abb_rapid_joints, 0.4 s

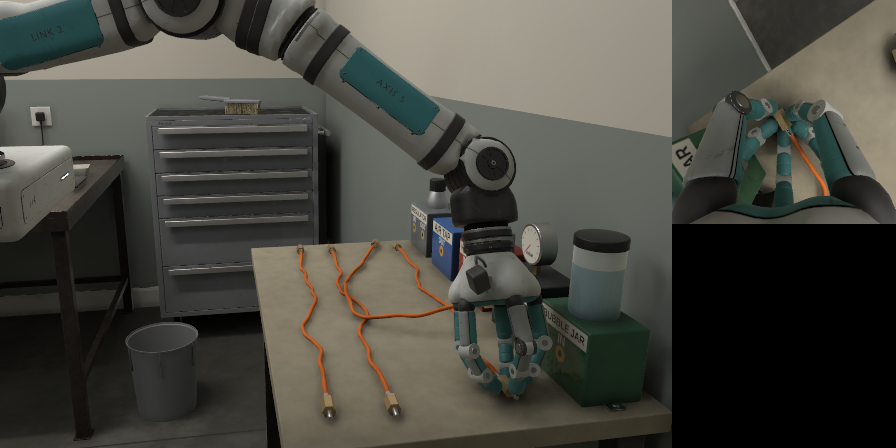R joints 16 66 60 -29 50 -92, 726 -292 21, 1 -39 -92, -6 92 -39, 23, tips 0 -25 146, 15 -5 145, 10 14 145, -10 13 146, -15 -5 145. Torso joints 685. Base. Camera 410 -897 384, 18 95 -26, 98 -19 0
MoveAbsJ [16.4,65.8,60.2,-28.6,49.9,-92.1], vmax, fine, tool0;
g_MoveTo 23.4;
Set_thumb [0.0,-25.4,145.6];
Set_index [15.0,-4.9,145.1];
Set_middle [10.3,13.5,145.3];
Set_ring [-10.0,13.4,145.9];
Set_little [-15.1,-5.1,144.9];
Set_torso [684.5];
Set_base [0.0,0.0,0.0];

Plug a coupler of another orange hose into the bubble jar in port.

MoveAbsJ [11.1,66.4,64.9,-52.1,51.5,-69.9], vmax, fine, tool0;
g_MoveTo 19.5;
Set_thumb [0.0,-24.0,145.1];
Set_index [13.7,-4.1,144.0];
Set_middle [8.6,12.1,144.3];
Set_ring [-8.3,11.5,144.7];
Set_little [-15.3,-4.6,144.7];
Set_base [0.2,-0.1,0.0];
